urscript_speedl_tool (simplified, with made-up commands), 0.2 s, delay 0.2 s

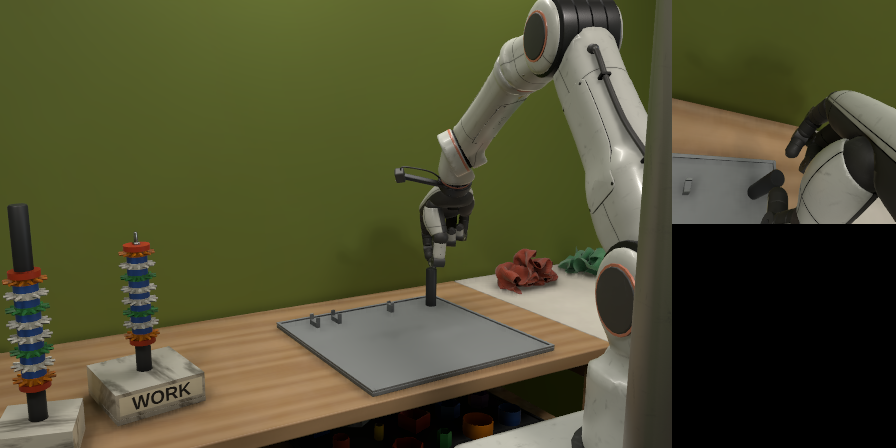R 201 352 1380, -4 100 0, -1 0 100, 26, tips 24 34 155, 23 100 157, 9 62 105, -14 57 94, -30 56 84. Base. Camera 448, 0 19 98, 100 1 0

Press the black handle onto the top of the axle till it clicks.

speedl(in_tool([-0.004, 0.001, 0.060, 0.00, 0.00, 0.00]), a=5)
rq_move(226)
set_thumb([0.000, 0.000, 0.000])
set_index([0.008, -0.021, 0.000])
set_middle([0.000, 0.000, 0.000])
set_ring([0.000, 0.000, 0.000])
set_little([0.000, 0.000, 0.000])
set_base([0.000, 0.000, 0.00])
